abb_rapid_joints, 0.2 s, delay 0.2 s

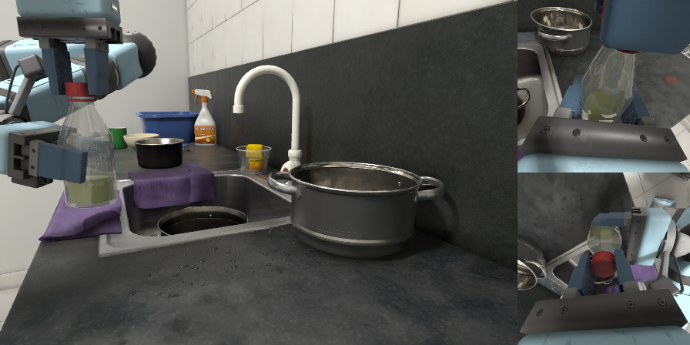R joints 120 -15 -116 58 -47 80 127, 602 182 409, 0 0 -100, -91 -42 0, 32. L joints 98 35 -114 123 11 -98 -68, 604 183 315, 94 27 -20, 27 -96 -1, 52. Torso joints 269. Camera 953 -129 395, -35 91 -22, 93 36 0
T_ROB_R: MoveAbsJ [119.7,-14.6,-116.3,58.3,-47.2,80.0,127.4], vmax, fine, tool0;
T_ROB_R: g_MoveTo 31.5;
T_ROB_L: MoveAbsJ [98.1,35.2,-113.8,122.8,10.7,-97.8,-68.4], vmax, fine, tool0;
T_ROB_L: g_MoveTo 52.4;
Set_torso [269.2];

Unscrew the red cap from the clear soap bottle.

T_ROB_R: MoveAbsJ [116.0,-13.2,-109.8,58.1,-54.8,83.4,84.4], vmax, fine, tool0;
T_ROB_R: g_MoveTo 23.6;
T_ROB_L: MoveAbsJ [98.3,35.9,-114.1,123.2,10.0,-96.3,-68.6], vmax, fine, tool0;
T_ROB_L: g_MoveTo 47.8;
